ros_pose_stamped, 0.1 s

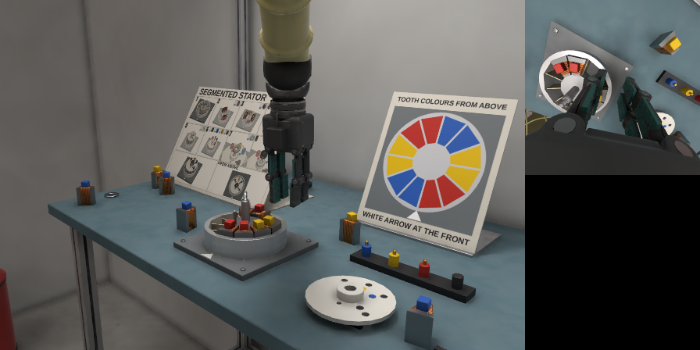R 707 -286 112, 4 0 -100, 20 -98 0, 31. Base. Camera 92 -854 368, 67 70 -26, 72 -69 0
pose: {position: {x: 0.7072, y: -0.2862, z: 0.1124}, orientation: {x: 0.995, y: 0.102, z: 0.019, w: 0.000}}
gripper: {position: 0.0307}
base: {forward: 0.0000, left: 0.0000, turn_left: 0.000}

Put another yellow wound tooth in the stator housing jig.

pose: {position: {x: 0.7600, y: -0.3172, z: 0.1215}, orientation: {x: 0.998, y: -0.013, z: 0.069, w: 0.002}}
